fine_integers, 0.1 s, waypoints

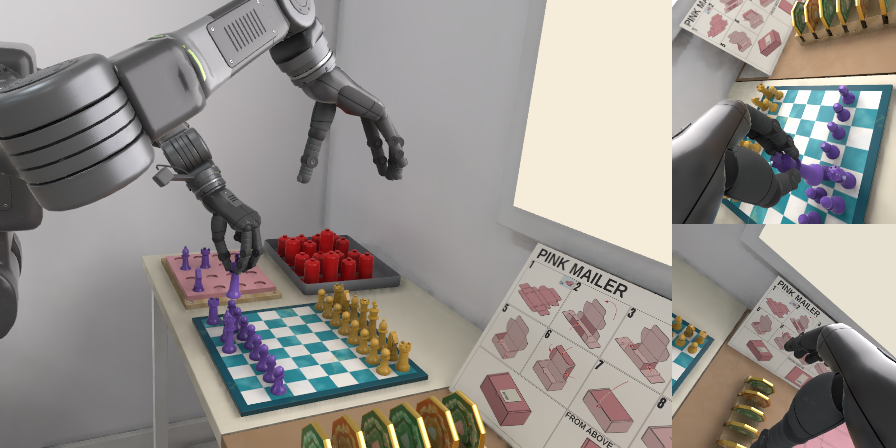R 434 -344 411, 5 0 -100, 100 0 5, 96, tips 15 -12 123, 21 106 124, 4 106 125, -13 107 122, -28 104 102. L 377 -41 173, 3 -3 -100, -71 70 -4, 9, tips 16 -35 124, 24 -57 125, 6 -60 126, -10 -43 55, -22 -41 51. Base. Camera 88 -1032 565, 42 86 -28, 91 -42 7
43397,-34436,41097,21968,21982,538,9600,1497,-1204,12306,2110,10565,12424,396,10633,12532,-1253,10668,12163,-2814,10435,10223,37664,-4109,17318,-12119,28811,-615,879,1576,-3489,12385,2420,-5716,12509,609,-6020,12601,-1037,-4340,5549,-2185,-4138,5070,0,0,0

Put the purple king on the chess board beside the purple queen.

43363,-34332,41201,21969,22002,448,9600,1492,-1200,12307,2112,10562,12425,393,10631,12533,-1256,10666,12164,-2816,10434,10224,36587,-7740,14633,-12119,28801,-673,0,1745,-4994,11878,2236,-4924,12212,570,-4876,12052,-1060,-4306,5553,-2129,-4113,5103,37,28,2
